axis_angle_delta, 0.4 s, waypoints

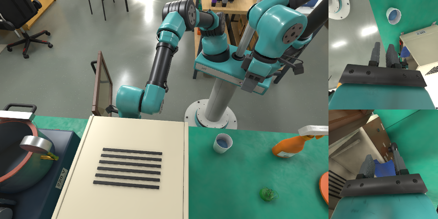R 868 -215 955, 37 4 -93, -92 -10 -37, 47. L 566 95 1156, 18 0 -98, 98 3 18, 19. Camera 1048 53 1587, -49 -28 -83, -51 86 0

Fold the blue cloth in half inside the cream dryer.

right position: 0.2 0.0 -0.7
left position: 0.0 0.0 0.0
